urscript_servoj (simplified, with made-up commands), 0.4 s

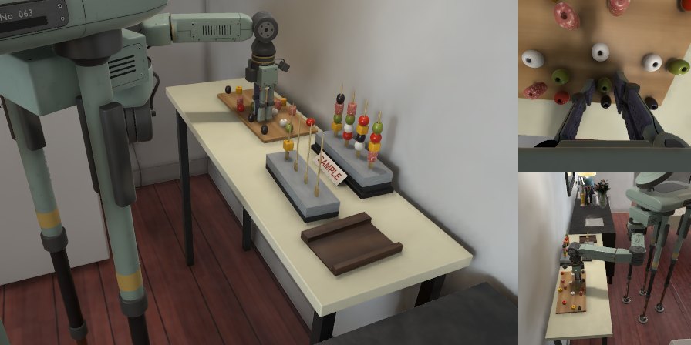R joints -57 99 87 100 81 91 -22, 736 55 39, 0 0 -100, -36 -93 0, 33. Torso joints 596. Base. Camera -249 -710 598, 67 52 -53, 63 -78 4
servoj([-0.9876, 1.7241, 1.5225, 1.7387, 1.4088, 1.5917, -0.3889])
rq_move(185)
set_torso([0.596])
set_base([0.000, 0.000, 0.0000])

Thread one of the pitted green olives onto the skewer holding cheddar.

servoj([-0.9853, 1.7263, 1.5245, 1.7372, 1.4099, 1.5940, -0.3895])
rq_move(215)
